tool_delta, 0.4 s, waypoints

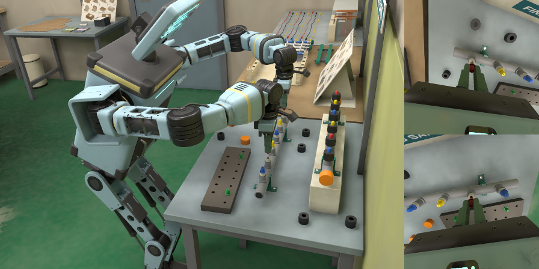R 169 711 1127, 0 100 -1, -28 -1 -96, 11. L 282 711 1450, 1 100 0, -28 0 -96, 11. Base. Camera 855, -4 49 87, 100 8 0

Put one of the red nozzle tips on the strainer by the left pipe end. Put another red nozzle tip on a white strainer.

R500500504500500500497 L500502504500500500497
